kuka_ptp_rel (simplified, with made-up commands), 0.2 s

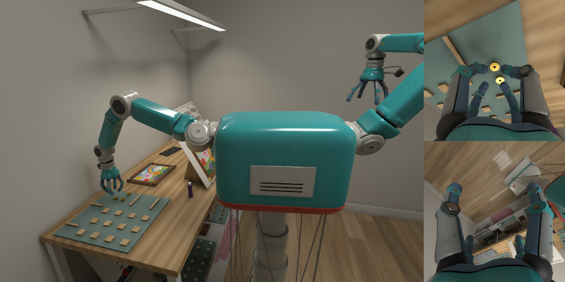R joints 18 146 1 107 -31 93 105, 278 -395 465, 0 0 -100, 0 100 0, 126, tips 0 -73 123, 72 0 123, 0 72 123, -72 0 123. L joints -43 120 -38 82 -9 35 -55, 117 747 65, -1 -1 -100, 96 27 -1, 34, tips 0 24 123, 24 0 123, 0 -24 123, -24 0 123. Torso joints 522. Base. Camera -747 111 654, 93 15 -35, 14 -99 -4

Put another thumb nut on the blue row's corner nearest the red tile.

L: PTP_REL {A1 -0.68, A2 -0.76, A3 1.34, A4 -0.26, A5 -1.52, A6 -0.21, A7 1.11}
L: GRIP(34.4)
